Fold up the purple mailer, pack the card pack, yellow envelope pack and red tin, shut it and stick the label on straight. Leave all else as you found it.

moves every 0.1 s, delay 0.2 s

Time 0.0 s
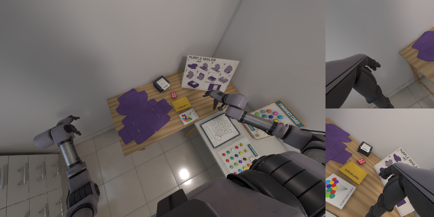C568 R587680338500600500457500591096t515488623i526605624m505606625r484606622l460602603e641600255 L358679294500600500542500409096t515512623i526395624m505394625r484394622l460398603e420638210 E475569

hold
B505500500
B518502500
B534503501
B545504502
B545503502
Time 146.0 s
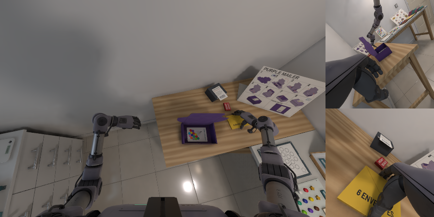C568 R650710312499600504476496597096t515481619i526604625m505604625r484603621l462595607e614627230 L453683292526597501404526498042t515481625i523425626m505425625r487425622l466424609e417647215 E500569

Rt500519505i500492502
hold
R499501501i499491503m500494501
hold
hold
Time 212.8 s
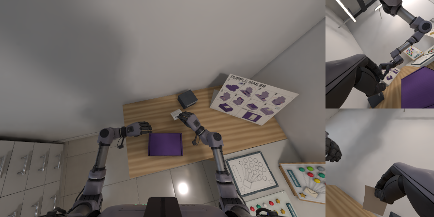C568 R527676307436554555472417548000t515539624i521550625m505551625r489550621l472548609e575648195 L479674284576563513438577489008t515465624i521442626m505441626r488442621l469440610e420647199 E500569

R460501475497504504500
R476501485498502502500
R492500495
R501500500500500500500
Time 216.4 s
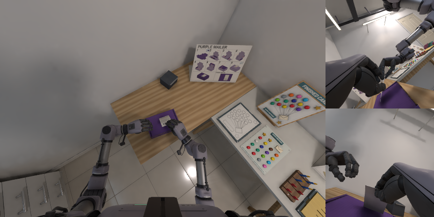C568 R509677296437552557481418554000t515539624i521550625m505551625r489550621l472548609e548646181 L480676289576563513438578489008t515465624i521442626m505441626r488442621l469440610e423649204 E500569

R500517500 L507509526
R501514499 L506509526
R501511498 L506508523
R500507498 L504505514
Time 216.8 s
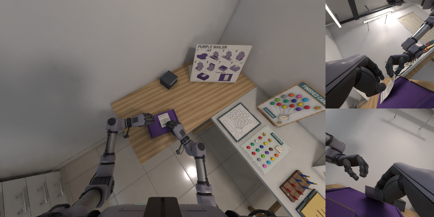C568 R508685296437552557481418554000t515539624i521550625m505551625r489550621l472548609e550647184 L483680301577563513438578490008t515465624i521442626m505441626r488442621l469440610e429651215 E500569

L501502504
hold
R500500499
L503501502
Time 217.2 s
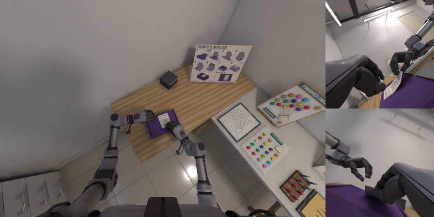C568 R509687296437552557481418554000t515539624i521550625m505551625r489550621l472548609e552648185 L485682306576563513438578489008t515465624i521442626m505441626r488442621l469440610e432650222 E500569

R500502499500501500500 L519506511
R500504498 L535511520
R501504497500501500500 L542514522
R501503498500501500500 L536516517
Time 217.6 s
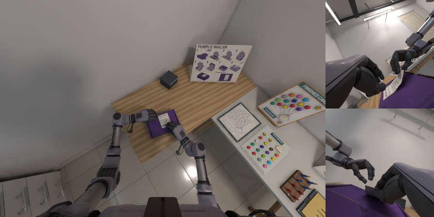C569 R508688295437552558481418554000t515539624i521550625m505551625r489550621l472548609e552648184 L490684309576563513438578489008t515465624i521442626m505441626r488442621l469440610e436650224 E500569

R499502498t502508497i499493497m500497499r500501500 L521516509
L506513503
L499510500
L499509500
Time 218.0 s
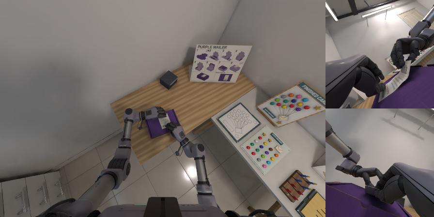C568 R509689295438552558482418554000t515539624i521550625m505551625r489551621l472548609e552647184 L502690314577563513438578490008t515465624i521442626m505441626r488442621l469440610e447649234 E500569

hold
Lt498509503
Lt498511504
Lt497513504
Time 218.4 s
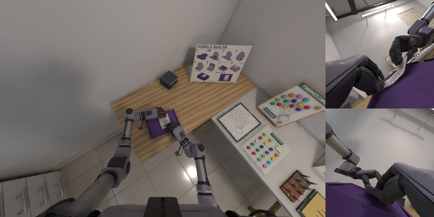C568 R509689295438552558482418554000t515539623i521550625m505550625r489551621l472548609e552647184 L502692315576563513438578490001t517457622i521442626m505441626r488442621l469440610e447648236 E500569

Rt501507498i500495498m500499499 Lt497514504
Rt500502500i500498500m500499500 Lt497516503
R501499500t500499500i500501500m500501500 L501503499t496517503
R501498500r500501500l500501500 L501497498t496518503
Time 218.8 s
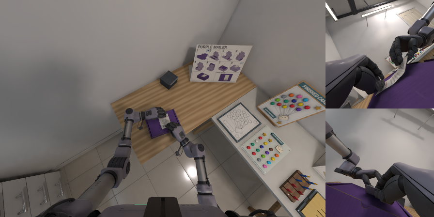C568 R508689295438552558482418554000t515539624i521550625m505551625r489551621l472548609e552647184 L502692315576563513438578490001t517458623i521442626m505441626r488442621l469440610e447648236 E500569

Rt500499500m500501500r500502500l500502500 L501490497t496519504
R500498500i500502500m500502500r500502500 L502489493t497517503
Rt499497500i500503500m500504500r500504500l499504500 L503491488
Rt499492500i501509500m500509500r499508501l498508500 L505497484t499506500
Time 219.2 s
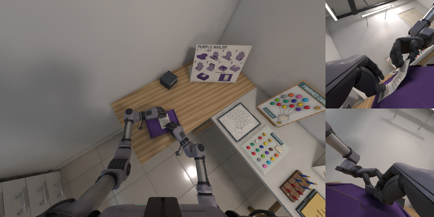C568 R509688295438552558482418554000t515537624i521551625m505551625r489552621l471550609e552647183 L502689314576563513438577489013t514469626i521442626m505441626r488442621l469440610e447649234 E500569

R500500499t500487500i501512500m500512500r499510501l498510501 L505504485t500500499
R500500499t500487500m500509500r499508501l497512501 L504509490t502494499
Rt500490500l499507500 L502513495t503494500
R501500499r500502500l499505500 L501513497t503496500
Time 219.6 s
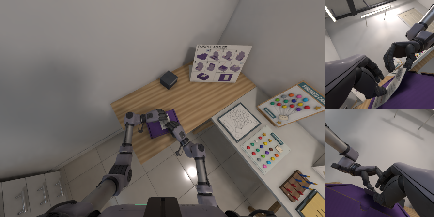C568 R509688295438552558482418554020t515527624i522561625m505562625r488562621l469559609e551647183 L504689308576563514438577489016t512473625i521442626m505441626r488442621l469440610e449650228 E500569

R501500498t501498500 L501512498
R501500497t501501500 L501509498
R502500496t501503500 Lt500510503
R502500496t502504500 Lt500513504
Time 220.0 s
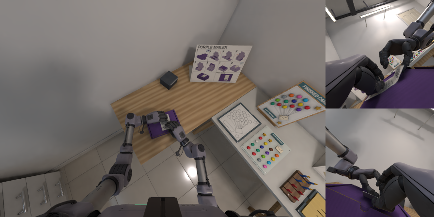C568 R509688294438552558482418554030t514520624i522564625m505565625r488565622l468566610e552647183 L504693308576563513438578490001t516457622i521442626m505441626r488442621l469440610e449650228 E500569

R502500495t502504500 Lt499515504
R502499494t502504500 Lt499517504
R502499493t502504500 Lt498519504
R502499493 Lt497520504
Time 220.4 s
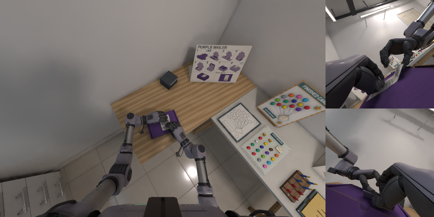C568 R509688293438552558482418554027t514522624i522564625m505565625r488565622l468566610e552647182 L505693308576563513438578490000t517456622i521442626m505441626r488442621l469440610e449650228 E500569

R502499494t502504499 Lt495522505
R503499492 Lt494523505
R504498490t502505499 Lt493525504
R505498489t500502500 Lt492526504
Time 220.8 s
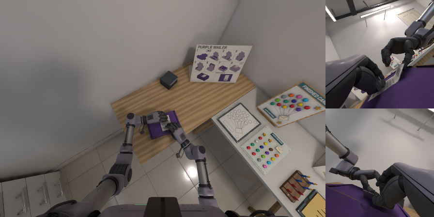C568 R509688292438552558482418554026t515524625i522564625m505565625r488565622l468566610e553647181 L505692308577563513438578489001t519457623i521442626m505441626r488442621l469440610e449650228 E500569

R504499490 Lt493527504
R506499488 Lt492528504
R509498486t499501500 Lt492530503
R513495487 Lt491531503
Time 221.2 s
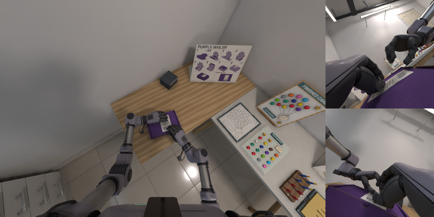C568 R512687287438552558482418554022t516528624i522564625m505565625r488565622l468566610e555645177 L505692307577563513438578489002t517458623i521442626m505441626r488442621l469440610e449650228 E500569

R517491490 Lt491532503
R521489494 Lt491533503
R522488498 Lt491533503
R515492500 Lt491534503
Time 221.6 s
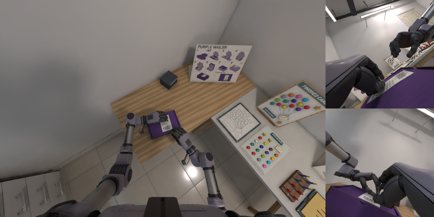C568 R518684282438552558482418554021t515529624i522564625m505565625r488565622l468566610e562643172 L505692307577563513438578489003t517459623i521442626m505441626r488442621l469440610e449650228 E500569

hold
Lt490534503
Lt490535503
hold
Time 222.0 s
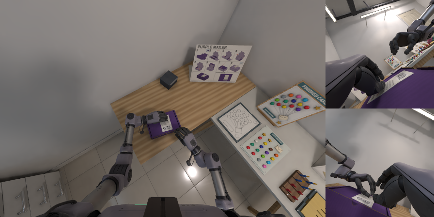C568 R523682282438552558482418554021t515529624i522564625m505565625r488565622l468566610e571641171 L505692307577563513438578489003t516460623i521442626m505441626r488442621l469440610e449650228 E500569

Lt490535502
hold
R499500501
hold
Lt490534502
hold
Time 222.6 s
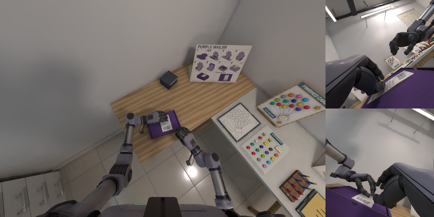C568 R523682282438552558482418554021t515529624i522564625m505565625r488565622l468566610e570641171 L505692307577563513438578489004t516460623i521442626m505441626r488442621l469440610e449650228 E500569

hold
R509494502 L499499495500501501500
R518488504 L500491489
R522487504 L504489480
R519489503 L507492474500501500500
R515491502 L508499471t502514501
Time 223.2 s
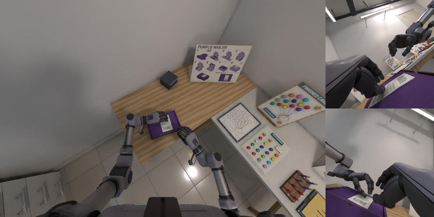C568 R527679283438552558482418554021t515529624i522564625m505565625r488565622l468566610e576640172 L505689306577563513438578490015t509472625i521442626m505441626r488442621l469440610e450651225 E500569

R511493502 L508506474t505506501
R506497501 L505513483t507500501
L502518491t508498501
L501519495t508500501
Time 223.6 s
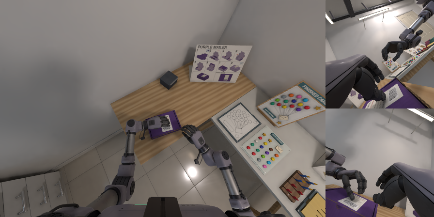C568 R534675284438552558481418554021t515529624i522564625m505565625r488565622l468566610e587637173 L508687296577563513438578491026t506483626i521442626m505441626r488442621l469440610e454651214 E500569

L502517496t507504501
L502513497t505509502
L502507497
R500500499 L502496496t503516504
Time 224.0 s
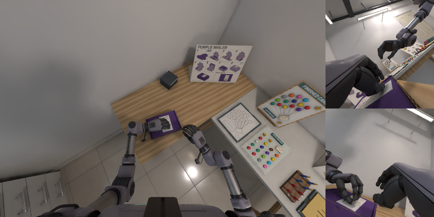C568 R534675285438552558482418554021t515529624i522564625m505565625r488565622l468566610e588637174 L509692294577563513438578491005t514462624i521442626m505441626r488442621l469440610e454651214 E500569

L502487496t502517504
L500489497t501514502
hold
L500499501t498498499
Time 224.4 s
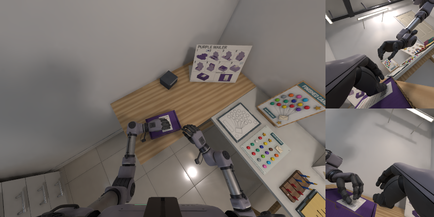C568 R534675284438552558482418554021t515529624i522564625m505565625r488565622l468566610e587637174 L509690293577563512438578490013t518470626i521442626m505441626r488442621l469440610e454651213 E500569

Lt497495499
Lt498492499
Lt499492499
L500500501
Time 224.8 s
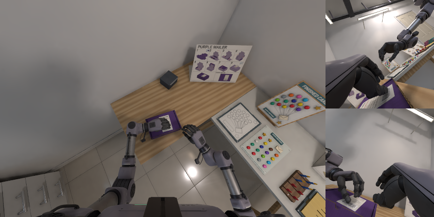C568 R534675284438552558482418554021t515529624i522564625m505565625r488565622l468566610e587637174 L509689293577563512438578490016t516473626i521442626m505441626r488442621l469440610e454651212 E500569

hold
hold
hold
R503499500t500496500i500505500m500504500r500505500l499504500 L495487498t500502500i500497500m500497500r500497500l499497500
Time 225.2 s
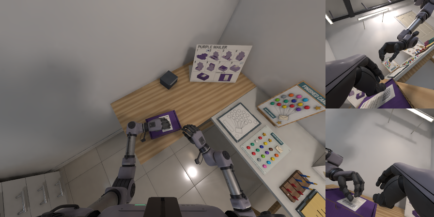C568 R534675284438552558482418554021t515529624i522564625m505565625r488565622l468566610e587637174 L509688293577563512438578490009t515465625i521442626m505441626r488442621l469440610e454651213 E500569

R505497500t500492500i501508500m500508500r499508500l498508500 L487473495t500506500i501494500m500494500r499493500l499494500
R506496500t500491500i501510500m500509500r499509500l498509500 L474469488t500509500i501491500m500491500r499490500l498493500
R506496500 L464474482t500511500i501490500m500490500r499490500l498492500
R506497500m500503500 L458477477t500511500i501489500m500489500r499490500l498490500
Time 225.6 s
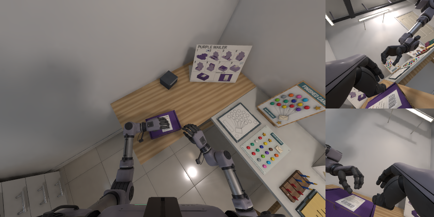C568 R536674284438552558482418554032t515523624i523570625m505571625r487571622l467572610e589636174 L505681292577563512438578490016t515469625i522437626m505437626r488437621l468436610e453652210 E500569

R505497500r500501500 L462483477
R503498500 L477490485
L492497495
L500500500
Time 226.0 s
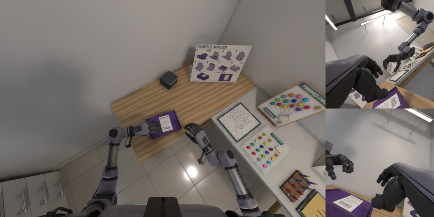C568 R538672284438552558482418554041t515519624i523575625m505575625r487575622l466576610e594634175 L489672283576564512437577490040t515481625i523425626m505425626r487425621l466425610e435651200 E500569

hold
hold
hold
hold
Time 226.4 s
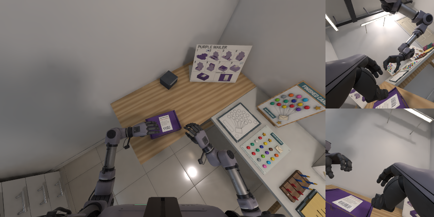C568 R538672284438552558482418554041t515519624i523575625m505575625r487575622l466576610e594634175 L489672283577563512438578490041t515481625i523425626m505425626r487425621l466425610e432650198 E500569

L499501500
hold
hold
hold
hold
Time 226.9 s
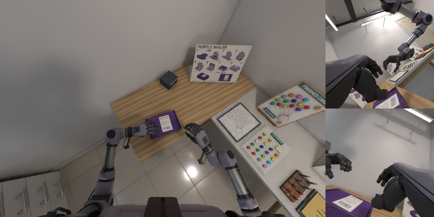C568 R538672285438552558482418554041t515519624i523575625m505575625r487575622l466576610e594634175 L488672283577563512438578490041t515481625i523425626m505425626r487425621l466425610e431650198 E500569

hold
hold
hold
hold
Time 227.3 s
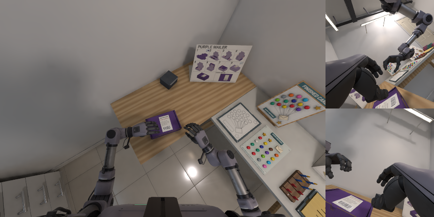C568 R538672285438552558482418554041t515519624i523575625m505575625r487575622l466576610e594634175 L488672283577563512438578490041t515481625i523425626m505425626r487425621l466425610e431650198 E500569

hold
hold
hold
hold
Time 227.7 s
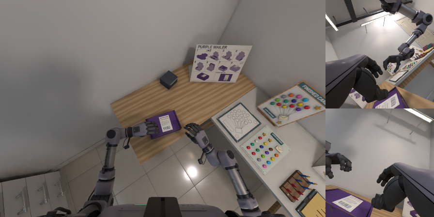C568 R538672285438552558482418554041t515519624i523575625m505575625r487575622l466576610e594634175 L488672283577563512438578490041t515481625i523425626m505425626r487425621l466425610e431650198 E500569

done
